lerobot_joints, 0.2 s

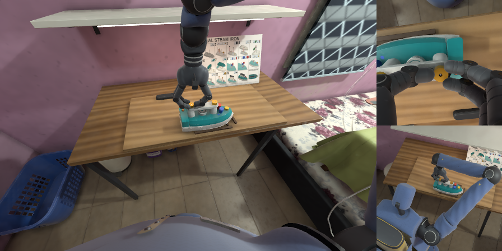R joints 129 22 -106 125 -69 29 100, 557 5 134, 0 0 -100, -6 100 0, 13, tips 0 -19 158, 15 16 160, -15 17 160. Torso joints 466. Base. Head 3 48. Camera 134 0 479, 67 3 -74, 5 -100 0
{"j1.pos": 128.8, "j2.pos": 22.4, "j3.pos": -105.6, "j4.pos": 124.8, "j5.pos": -68.9, "j6.pos": 28.9, "j7.pos": 99.8, "grip.pos": 9, "thumb_x.pos": 0.0, "thumb_y.pos": -18.9, "thumb_z.pos": 157.9, "index_x.pos": 15.2, "index_y.pos": 16.4, "index_z.pos": 160.0, "middle_x.pos": -15.2, "middle_y.pos": 16.7, "middle_z.pos": 159.9, "t1.pos": 465.6, "forward.pos": 0.0, "left.pos": 0.0, "turn_left.pos": 0.0, "pan.pos": 2.6, "tilt.pos": 47.9}

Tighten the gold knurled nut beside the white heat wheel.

{"j1.pos": 127.6, "j2.pos": 22.3, "j3.pos": -104.0, "j4.pos": 124.7, "j5.pos": -70.9, "j6.pos": 28.7, "j7.pos": 123.6, "grip.pos": 0, "thumb_x.pos": 0.0, "thumb_y.pos": -14.3, "thumb_z.pos": 155.6, "index_x.pos": 15.2, "index_y.pos": 12.0, "index_z.pos": 157.9, "middle_x.pos": -15.2, "middle_y.pos": 12.2, "middle_z.pos": 157.8, "t1.pos": 465.3, "forward.pos": 0.0, "left.pos": 0.0, "turn_left.pos": 0.0, "pan.pos": 2.6, "tilt.pos": 47.9}
